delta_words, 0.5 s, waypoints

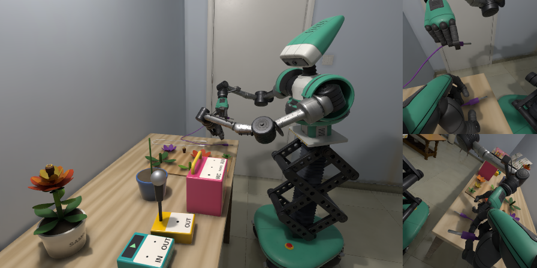R 157 403 1409, 13 99 -2, -20 0 -98, 2, tips 17 34 106, 20 58 107, 6 45 63, -10 43 56, -22 42 50. L 131 465 1247, 51 86 -4, -10 1 -100, 17, tips 17 -25 106, 17 -69 108, 6 -43 74, -10 -40 66, -21 -39 60. Base. Camera 527, 0 33 94, 100 -1 0

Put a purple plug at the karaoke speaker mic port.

R right 0 close 2t501507496i501492496m500500500r500500500l501500500 L right 15 down 63 away 28 ccw 1 close 1t501500499i500500500m499500500r500500500l500500500
